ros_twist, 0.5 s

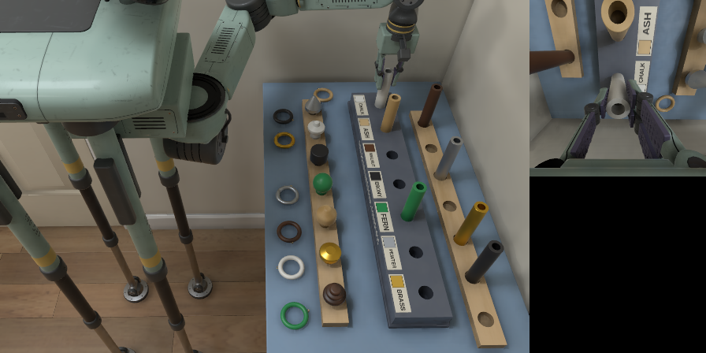R 680 270 134, 0 0 -100, -100 0 0, 26. Base. Camera 356 -656 901, 1 62 -78, 100 -1 0

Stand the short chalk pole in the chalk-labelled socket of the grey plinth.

twist: {linear: {x: 0.000, y: 0.000, z: -0.017}, angular: {x: 0.00, y: 0.00, z: 0.00}}
gripper: {position: 0.016}
cmd_vel: {linear: {x: 0.000, y: 0.000}, angular: {z: 0.000}}
